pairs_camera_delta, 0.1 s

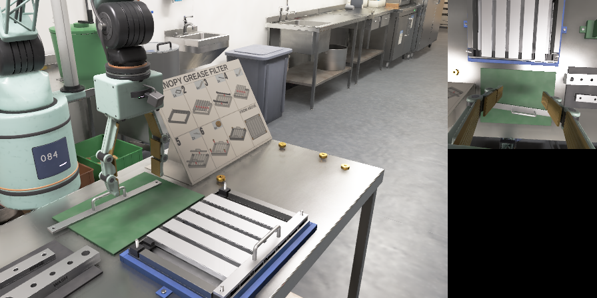R -202 63 936, -3 90 43, -67 30 -68, 111. Base. Camera 1422, 0 -91 -41

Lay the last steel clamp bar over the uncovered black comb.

position x=-47 y=-10 z=+26 rotation rx=-0.5 ry=+1.3 rz=-0.5 | base forward=+0 left=+0 turn_left=+0.0
